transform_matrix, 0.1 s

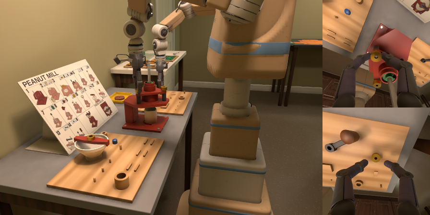R 409 -372 65, 0 0 -100, 10 -100 0, 38, tips 0 -28 146, 0 27 147. L 393 67 179, 0 0 -100, 50 -86 0, 20, tips 0 18 145, 0 -18 146. Base. Camera 64 969 478, 23 -90 -37, -97 -24 -2
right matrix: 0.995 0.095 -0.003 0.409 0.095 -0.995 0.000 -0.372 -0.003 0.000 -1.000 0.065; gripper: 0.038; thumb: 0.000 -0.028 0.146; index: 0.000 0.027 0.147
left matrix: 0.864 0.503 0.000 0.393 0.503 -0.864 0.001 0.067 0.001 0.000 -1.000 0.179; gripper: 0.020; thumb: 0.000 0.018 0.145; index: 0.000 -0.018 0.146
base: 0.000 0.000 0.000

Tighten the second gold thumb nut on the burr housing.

right matrix: 0.995 0.095 -0.003 0.409 0.095 -0.995 0.000 -0.372 -0.003 0.000 -1.000 0.066; gripper: 0.039
left matrix: 0.999 0.048 -0.001 0.393 0.048 -0.999 0.001 0.067 0.000 -0.001 -1.000 0.180; gripper: 0.005; thumb: 0.000 -0.010 0.131; index: 0.000 0.021 0.122
